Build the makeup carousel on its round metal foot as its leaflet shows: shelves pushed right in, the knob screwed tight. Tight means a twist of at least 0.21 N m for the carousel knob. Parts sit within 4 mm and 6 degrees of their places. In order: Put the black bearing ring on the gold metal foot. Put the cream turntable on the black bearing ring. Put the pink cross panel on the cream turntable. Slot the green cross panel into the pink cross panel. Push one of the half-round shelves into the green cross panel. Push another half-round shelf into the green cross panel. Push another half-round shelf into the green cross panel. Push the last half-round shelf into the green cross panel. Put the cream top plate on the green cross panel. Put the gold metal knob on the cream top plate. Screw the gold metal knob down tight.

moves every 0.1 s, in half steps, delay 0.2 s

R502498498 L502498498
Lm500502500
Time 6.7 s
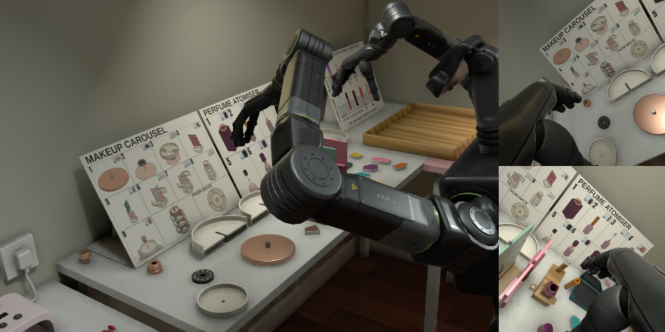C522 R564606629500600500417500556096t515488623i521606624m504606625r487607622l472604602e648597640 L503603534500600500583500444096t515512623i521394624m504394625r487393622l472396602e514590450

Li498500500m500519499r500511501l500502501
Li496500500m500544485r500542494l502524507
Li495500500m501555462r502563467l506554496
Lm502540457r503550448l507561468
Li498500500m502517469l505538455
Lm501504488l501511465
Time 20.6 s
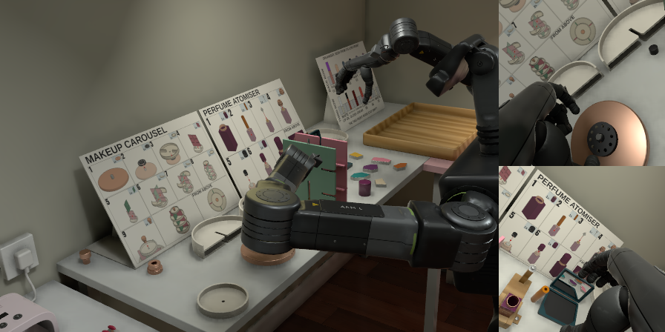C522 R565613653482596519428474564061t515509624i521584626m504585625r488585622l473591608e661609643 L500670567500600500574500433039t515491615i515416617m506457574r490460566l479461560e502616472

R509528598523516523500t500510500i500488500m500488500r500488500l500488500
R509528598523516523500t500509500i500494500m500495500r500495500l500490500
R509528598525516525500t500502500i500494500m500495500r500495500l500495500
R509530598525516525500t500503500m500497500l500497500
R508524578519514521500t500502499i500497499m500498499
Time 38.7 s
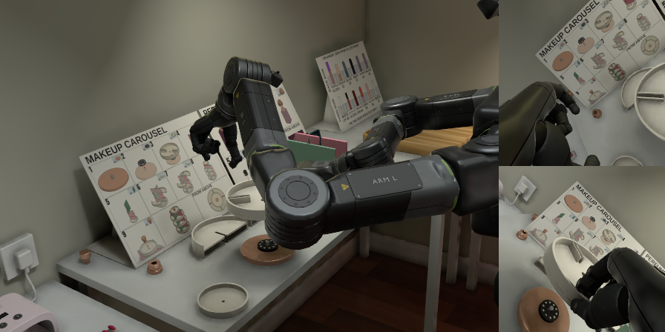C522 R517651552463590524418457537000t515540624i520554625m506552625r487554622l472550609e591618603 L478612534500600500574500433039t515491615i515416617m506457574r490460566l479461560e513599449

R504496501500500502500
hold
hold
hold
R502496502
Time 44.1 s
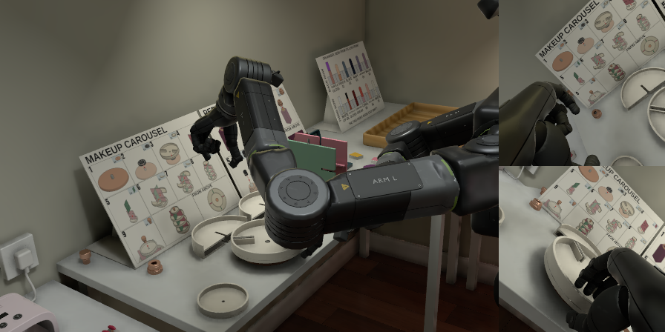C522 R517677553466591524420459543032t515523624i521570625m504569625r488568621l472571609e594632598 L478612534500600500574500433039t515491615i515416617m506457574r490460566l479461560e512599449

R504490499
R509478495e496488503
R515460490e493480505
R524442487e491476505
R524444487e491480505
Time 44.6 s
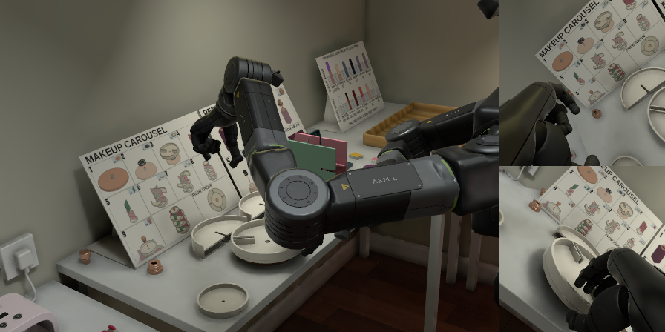C522 R518673552466591524420458543031t515524624i521570625m504570625r488570622l473572609e593630599 L478612534500600500574500433039t515491615i515416617m506457574r490460566l479461560e512599449

R515466494
hold
hold
hold
hold
Rt500496501i500505501m500502500r500499500
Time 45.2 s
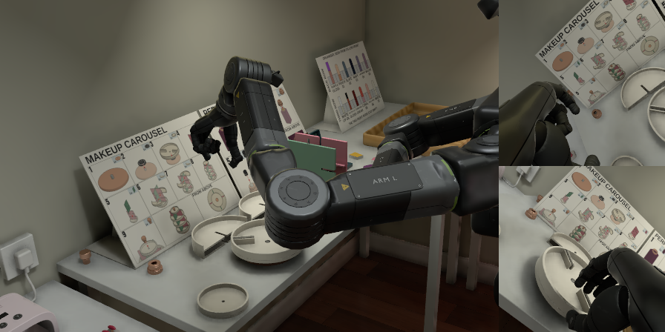C522 R521666550466591524420459543031t515524624i521570625m504570625r488570622l473572609e592627600 L478612534500600500574500433039t515491615i515416617m506457574r490460566l479461560e512599449

Rt500485502i501517502m500511502r501487493l501495499
Rt500474501i502524501m501524502r502474476l504479490
Rt501472499i502528498m502530500r502472456l507466469
Rt500478497m502525498r503484458l505475459
Ri501510497r501496475l502490463
Rr500500491l500501482
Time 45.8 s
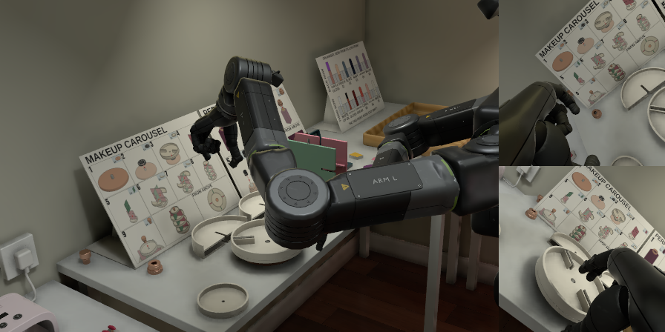C522 R521666550466591524420459543095t515492624i523603625m506601626r491539579l479539579e592627600 L478612534500600500574500433039t515491615i515416617m506457574r490460566l479461560e512599449

Rr500500495l500501493
R502490500500498500500t500502501i500499500m500497500r500501495
R502452500500492498500t500508501i500494500m500491500
R502406500503486496500t500512501i500491499m500488500
R502376500503482494500t500513501m500488500e488428527
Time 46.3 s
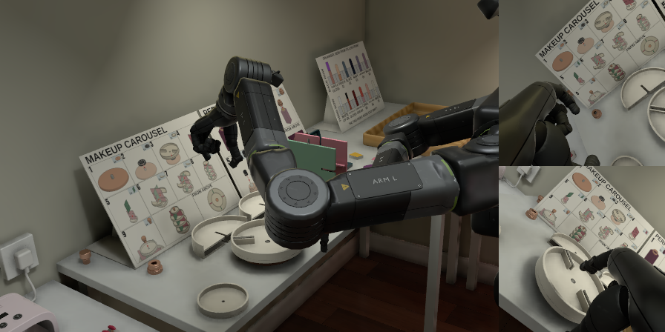C522 R521664550466591523419459542096t515490624i523599626m506602625r490540566l479539560e592626600 L478612534500600500574500433039t515491615i515416617m506457574r490460566l479461560e512599449

R502372500503482492500i500492499m500488500e489422525
R502370502503482492500i500489500m500488500e491420523
R502374502503480492500t500503498i500487500m500488500e495426520
R505372507503478490500t500508499i500488500m500488500e499424520
R508376515505476491500t500510500i500488500m500488500e509426525
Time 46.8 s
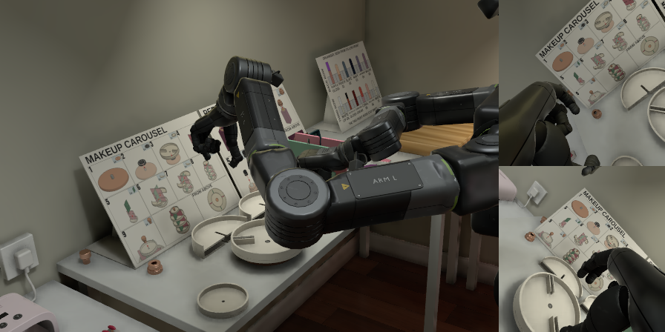C522 R521635550468592521412463528063t515504625i523582625m506583625r491540566l479539560e590609606 L478612534500600500574500433039t515491615i515416617m506457574r490460566l479461560e512599449

R516390534507470491500t500511500i500489500m500489500
R521410553511466491500t500511500i500496500m500495500
R529436574513462490500t500511500i500497500m500496500 L504498503
R535460585513460490500t500499500i500499500m500499500
R538480594513460492500t501507498i500493499m500493498r500500499l500500499
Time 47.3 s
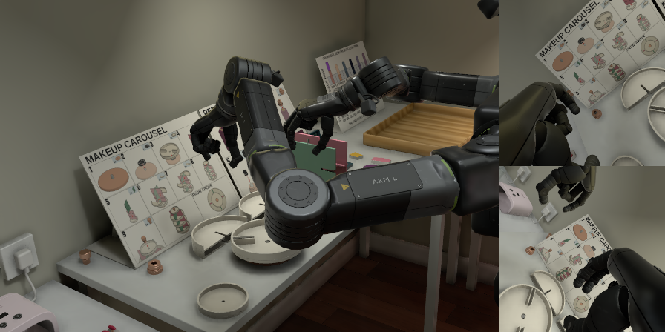C522 R524611559470593520405469502034t515520624i523569625m506569625r491540566l479539560e598595617 L478612534500600500574500433039t515491615i515416617m506457574r490460566l479461560e512599449

R538492596515462492500t500502500i500499500m500499500r499500500l501500500
R538498598515462492500t500505500e599504559
R540498598515460492500t500500501i500501500m500501500e600502551
R540498598515460492500t501513497i500494499m500494498r500500498l500500498
R540498598515460492500t500502500i500501500m500501500r501500500l499500500
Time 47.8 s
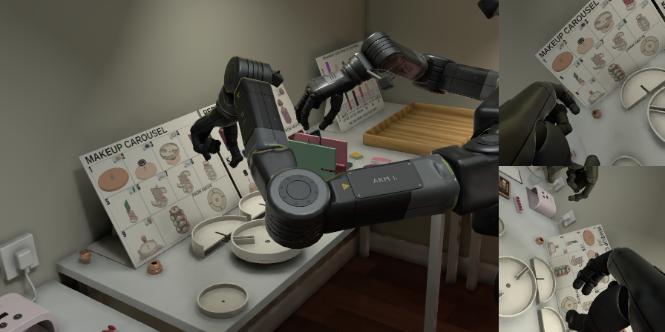C522 R533608582471593522408478468027t515525624i523567625m506567625r490540566l479539560e621595633 L478612534500600500574500433039t515491615i515416617m506457574r490460566l479461560e513599449

R540500598517460492500r500500501l500500501
R540500598515460492500l500500501
R540504598517460492500
R536512593515462492500
R532536577515464492500
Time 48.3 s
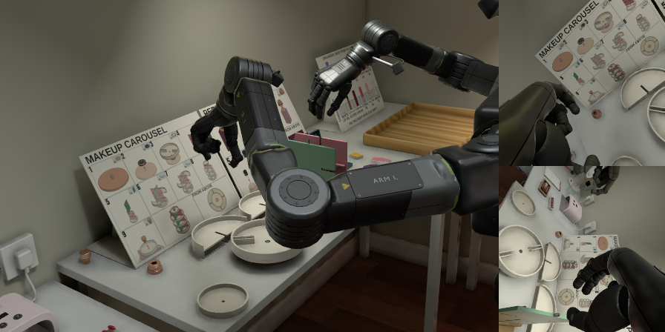C522 R542609605469592523422490438026t515527624i523567625m506567625r490540566l478539560e639597639 L478612534500600500574500433039t515491615i515416617m506457574r490460566l479461560e512599449

R522558559515468494500
R507576539511476495500
R493576523506488499500
R491552509e502516498
R496522501
